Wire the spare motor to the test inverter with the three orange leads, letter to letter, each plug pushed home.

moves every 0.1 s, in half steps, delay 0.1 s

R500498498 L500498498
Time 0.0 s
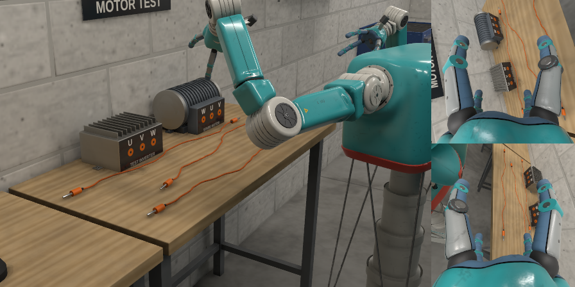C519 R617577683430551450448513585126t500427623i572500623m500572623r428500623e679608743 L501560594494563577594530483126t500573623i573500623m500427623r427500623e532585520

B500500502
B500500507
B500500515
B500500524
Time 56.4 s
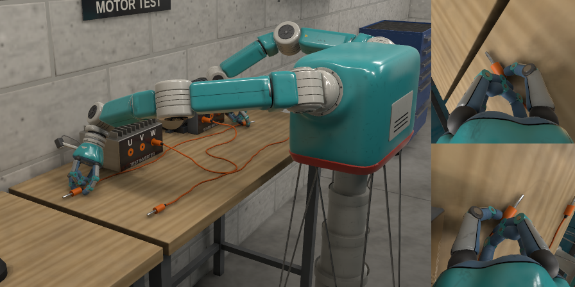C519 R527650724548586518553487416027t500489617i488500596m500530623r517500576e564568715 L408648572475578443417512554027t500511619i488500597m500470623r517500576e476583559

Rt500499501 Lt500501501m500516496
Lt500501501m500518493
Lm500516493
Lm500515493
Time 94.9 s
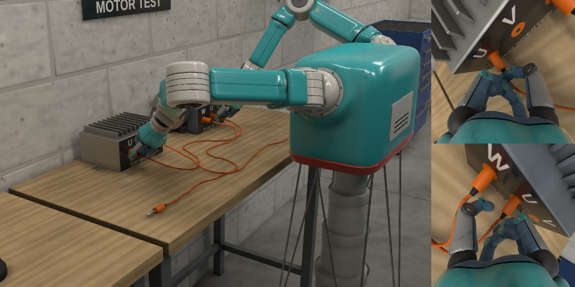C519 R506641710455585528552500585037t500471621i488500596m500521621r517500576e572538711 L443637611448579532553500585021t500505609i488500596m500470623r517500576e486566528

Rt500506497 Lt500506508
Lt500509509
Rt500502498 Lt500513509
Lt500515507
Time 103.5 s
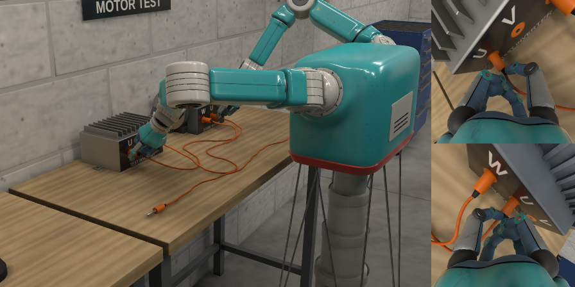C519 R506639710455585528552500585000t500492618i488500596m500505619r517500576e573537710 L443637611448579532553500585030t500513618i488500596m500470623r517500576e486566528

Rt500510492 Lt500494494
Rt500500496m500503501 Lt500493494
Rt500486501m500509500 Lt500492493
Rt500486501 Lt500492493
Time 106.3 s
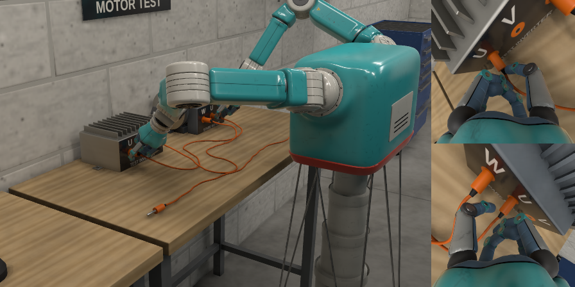C519 R506639710455585528552500585036t500474622i488500596m500524623r517500576e573537711 L443637611448579532553500585028t500512619i488500596m500470623r517500576e486566528

Lt500494494
Lt500495495
Lt500496495
hold
Lt500498496
R503496495 Lt500497495
Lt500495494
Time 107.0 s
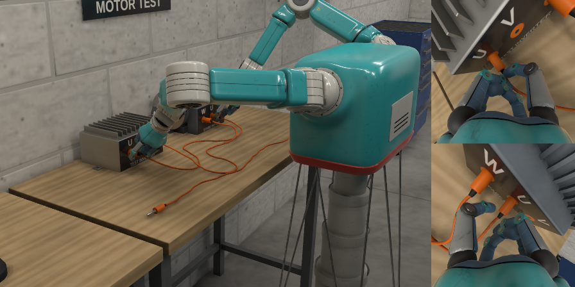C519 R506639710455585528552500585036t500474622i488500596m500524623r517500576e573537711 L444637611448579533553500585026t500510613i488500596m500470623r517500576e485566528

Lt500494495
Lt500499502
Lt500503507
Rt500510500m500491501 Lt500505508
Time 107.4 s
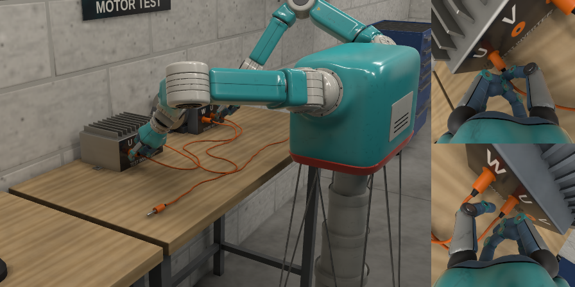C519 R506639710455585528552500585036t500474622i488500596m500524623r517500576e573536711 L443637611448579532553500585022t500506610i488500596m500470623r517500576e486566528

Rt500517499m500488498 Lt500506508
Rm500485495 Lt500509509
Rt500508500m500484493 Lt500510506
Rt500503500m500485493 Lt500512504
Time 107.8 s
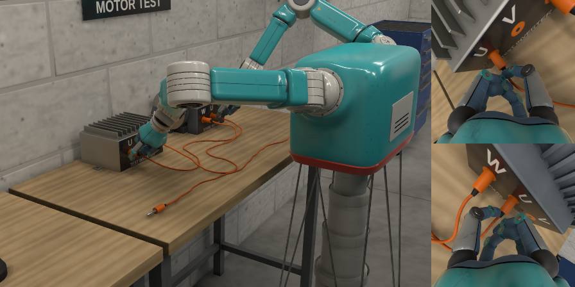C519 R506639710455585528552500585012t500488621i488500596m500513622r517500576e573536711 L444637610448579532553500585023t500507615i488500596m500470623r517500576e486566528

Rt500506496m500487494 Lt500512501
Rt500507494m500490495 Lt500513500
Rt500506495m500487492 Lt500509499
Rt500504496m500487491 Lt500497500
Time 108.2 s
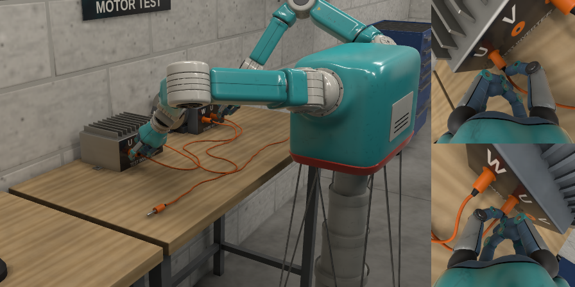C519 R506639710455585528552500585000t500490621i488500596m500502617r517500576e573536711 L443637611448579532553500585035t500519615i488500596m500470623r517500576e486566528

Rt500503496 Lt500492502
Lt500492503
Lt500496503
Rt500507495 Lt500498502
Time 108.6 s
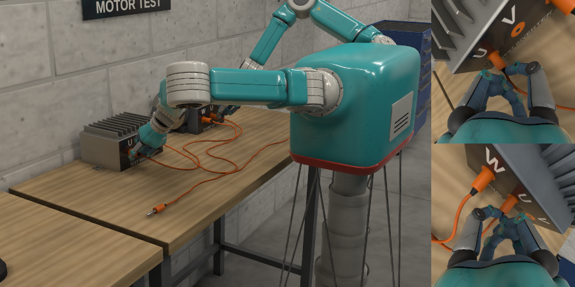C519 R506639710455585528552500585000t500488620i488500596m500500616r517500576e573536711 L443637611448579532553500585029t500513617i488500596m500470623r517500576e486566528

Lt500496500
R493498502 Lt500496499
R486496507 Lt500496497
R481496510t500510495 Lt500496496
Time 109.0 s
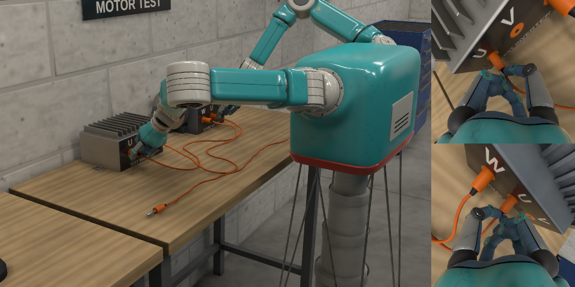C519 R506639710455585527552500585000t500488619i488500596m500500616r517500576e573537711 L444637611448579533553500585026t500510618i488500596m500470623r517500576e486566528

R476498513t500515491 Lt500497495
Rt500517489 Lt500498495
Rt500519488 Lt500500496
Rt500521486 Lt500500499
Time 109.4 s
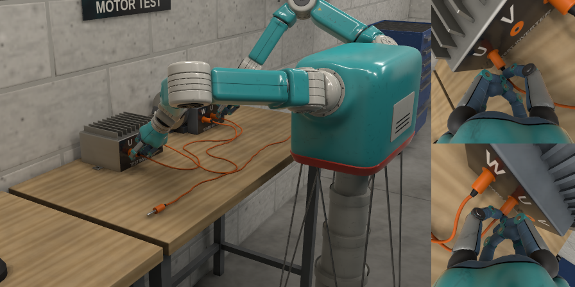C519 R506639710456586527551500586000t500490619i488500596m500502617r517500576e573537711 L444637610448579532553500585024t500508613i488500596m500470623r517500576e486566528

R480496516t500522485 Lt500502503
Lt500502504
Lt500502504
R479498519
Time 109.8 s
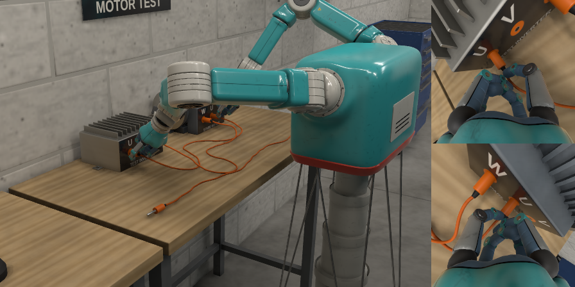C519 R506639710456586526551500586000t500493619i488500596m500505618r517500576e573537711 L444637610448579532553500585025t500509615i488500596m500470623r517500576e486566528

R474498520e493506494 Lt500502502
R468498521 Lt500502501
Lt500503500
Rt500501497 Lt500502500
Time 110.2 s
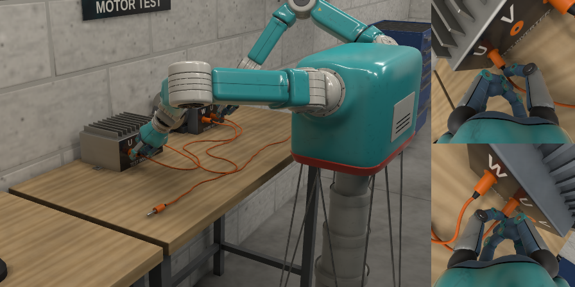C519 R505639709456586526552500586000t500494619i488500596m500506618r517500576e572537709 L444637610447579533553500585027t500511616i488500596m500470623r517500576e486566528

Rt500498498 Lt500502503
Rt500496499
Rt500499498 Lt500499501
Rt500503496
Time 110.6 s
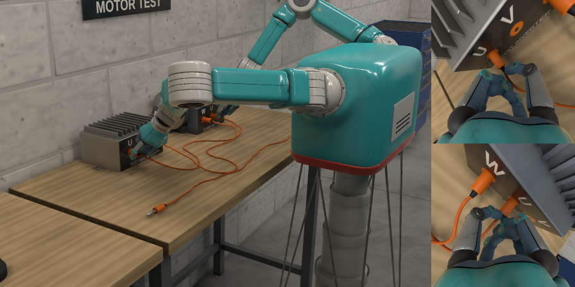C519 R506639710457586527552499585001t500489617i488500596m500503616r517500576e572537710 L444637610447579532553500585029t500513619i488500596m500470623r517500576e486566528

Rt500509494
R465494516
Lt500500501
R467494519
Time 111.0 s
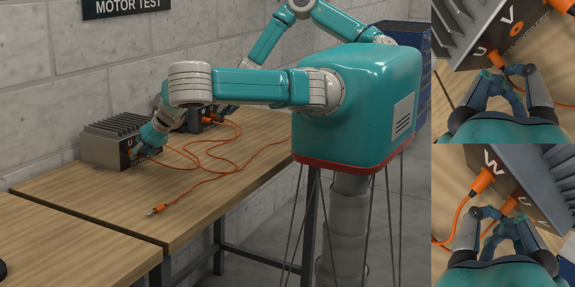C519 R506639711457586527552499586001t500488616i488500596m500502616r517500576e572537710 L444637610447579532553500585027t500511618i488500596m500470623r517500576e486566528

Lt500501501
Lt500501501
hold
Lt500501501
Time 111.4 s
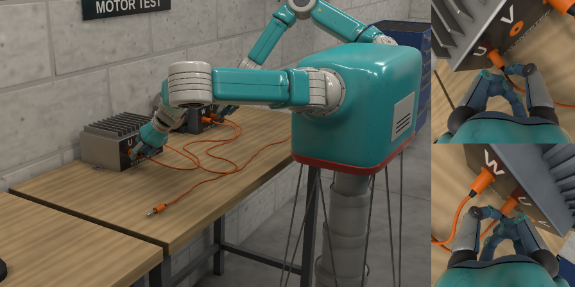C519 R506639710457586527552500586001t500488616i488500596m500502616r517500576e572537710 L444637610447579533553500585028t500512619i488500596m500470623r517500576e486566528

Lt500502501
hold
R474494514 Lt500501501
R479494509
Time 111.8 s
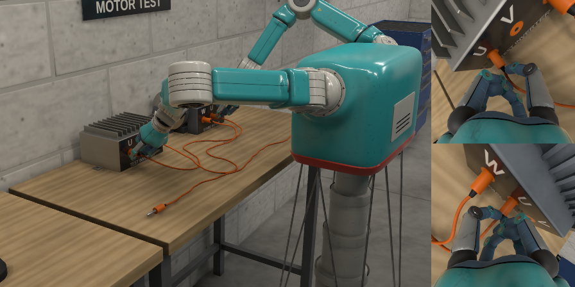C519 R506639710456586527552500586000t500489616i488500596m500502616r517500576e572537710 L444637610447579532553500585030t500514621i488500596m500470623r517500576e486566528

R486494505
R494494501
R500496498 Lt500499499
R506496493t500513495 Lt500496495
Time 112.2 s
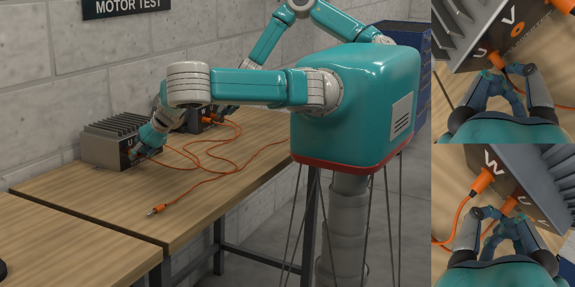C519 R506639710456585528552500585000t500488617i488500596m500502617r517500576e573537710 L444637611448579532553500585030t500514621i488500596m500470623r517500576e486566528

R508496494t500519488 Lt500497496
Rt500522485 Lt500497495
Rt500522485 Lt500496495
Lt500494494
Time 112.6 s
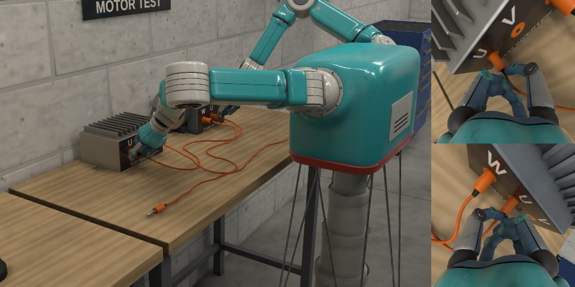C519 R506639709455585528552500585000t500493617i488500596m500504619r517500576e573536710 L443637611448579532553500585028t500512617i488500596m500470623r517500576e485566528

Rt500505494m500502500 Lt500494494
Rt500486502m500510501 Lt500494494
Rm500511502 Lt500494494
Rt500484504m500513503 Lt500493493
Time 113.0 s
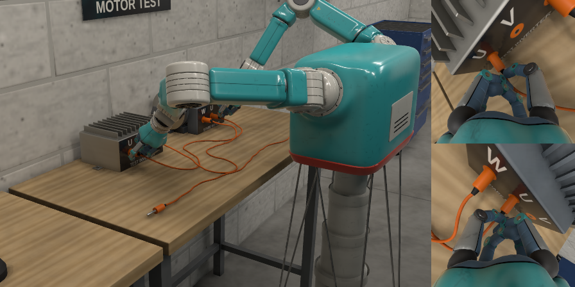C519 R507639710455585528552500585009t500489616i488500596m500512620r517500576e573536710 L444637611448579533553500585025t500509612i488500596m500470623r517500576e485566528

Rt500487502m500511503 Lt500493493
Rt500493501 Lt500501504
Rt500497500 Lt500504507
Lt500505508
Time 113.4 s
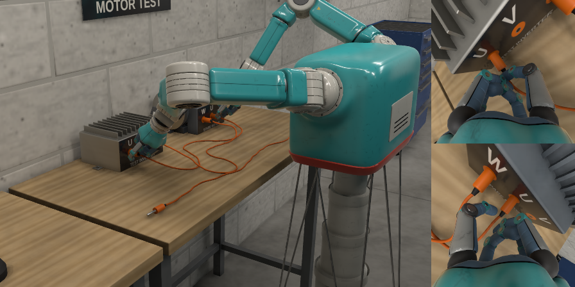C519 R507639710455585528552500585030t500478618i488500596m500522623r517500576e573536710 L443637611448579532553500585021t500505611i488500596m500470623r517500576e486566528

Lt500506507
Lt500508508
Rt500500501 Lt500513509
Lt500517510
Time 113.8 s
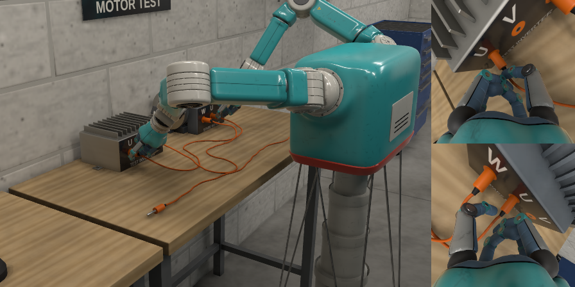C519 R507639710455585528552500585031t500478618i488500596m500523623r517500576e573536710 L444637610448579532553500585022t500506614i488500596m500470623r517500576e486566528

Rt500499501 Lt500521510
Rt500499501 Lt500523509
Lt500524508
R500500502t500499501 Lt500522506
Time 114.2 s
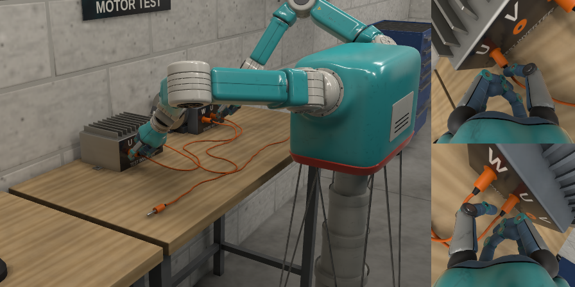C519 R507639709455585528552500585032t500478619i488500596m500523623r517500576e573536710 L443637609447579532552500585026t500510616i488500596m500470623r517500576e486566527

R497502503t500498501 Lt500519505
Rt500498501 Lt500509503
R500498500t500498501 Lt500491500
Rt500499501 Lt500486500
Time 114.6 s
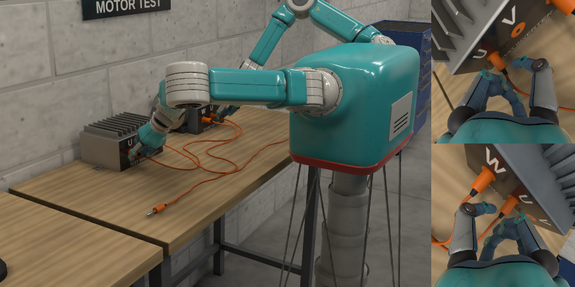C519 R506639710455585528552500585034t500476620i488500596m500523623r517500576e573536710 L443638611448579532553500585043t500527621i488500596m500470623r517500576e486566528

Rt500499501
R500496502
R498494501
R498494501 Lt500499500
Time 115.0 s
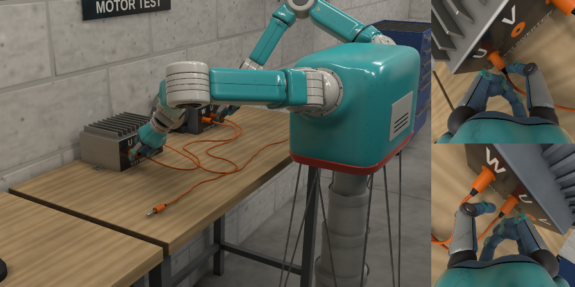C519 R506639710455585528552500585035t500475621i488500596m500523623r517500576e573536710 L443638611448579532553500585031t500515621i488500596m500470623r517500576e486566528

R498494501 Lt500495495
Lt500494495
Lt500495495
Lt500495494
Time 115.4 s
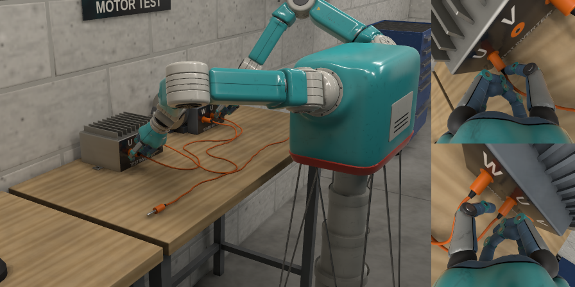C519 R506639711455585528552500585035t500474621i488500596m500523623r517500576e573536710 L443637611448579532553500585027t500511616i488500596m500470623r517500576e485566528

hold
Lt500496495
Lt500496495
Lt500496495
R503496497 Lt500495494
Lt500494494
Lt500493494
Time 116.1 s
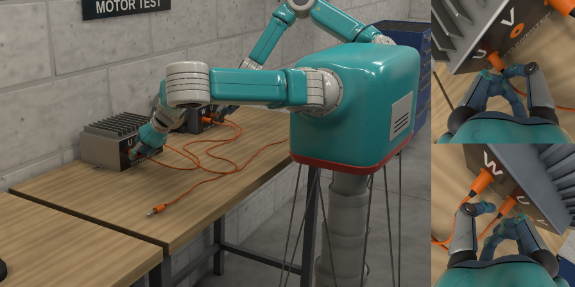C519 R506638710455585528552500585035t500474621i488500596m500523623r517500576e573536710 L443637611448579532553500585024t500508611i488500596m500470623r517500576e485566528

Lt500500503
Lt500504507
Rt500510500m500491500 Lt500505508
Rt500516500m500486497 Lt500506508
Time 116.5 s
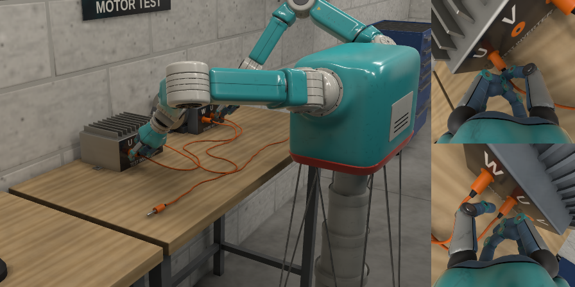C519 R506638710455585528552500585035t500475621i488500596m500523623r517500576e573536710 L443637610448579532553500585022t500506612i488500596m500470623r517500576e486566528

Rm500485495 Lt500508508
Rt500508500m500484493 Lt500512509
Rt500506499m500485493 Lt500516510
Rt500510494m500487493 Lt500520510
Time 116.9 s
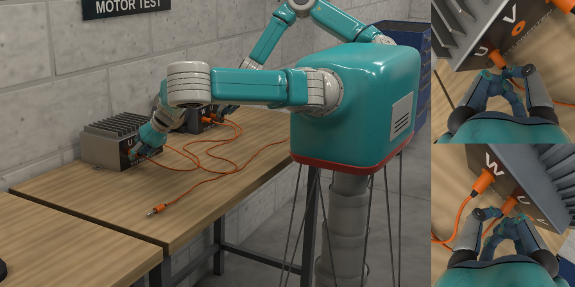C519 R506638710455585528552500585004t500488623i488500596m500506618r517500576e573536710 L444637610448579532553500585023t500507615i488500596m500470623r517500576e486566528

Rt500511493m500491495 Lt500522509
Rt500509493 Lt500523507
Rt500507495 Lt500522506
Rt500505496 Lt500518505
